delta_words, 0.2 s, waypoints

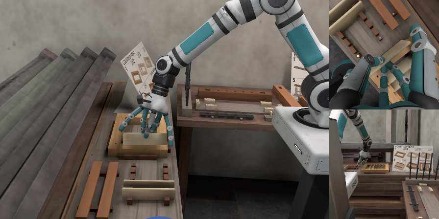R -42 534 914, -26 90 -34, -2 35 94, 4, tips 0 -10 146, 90 -29 145, 6 8 147, -6 8 146, -90 -30 144. Camera 1446, 2 43 90, 100 -4 0

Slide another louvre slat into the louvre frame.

R left 10 down 1 away 55 tipnear 6 close 4t500512493i500500500m492490493r508490493l501500500
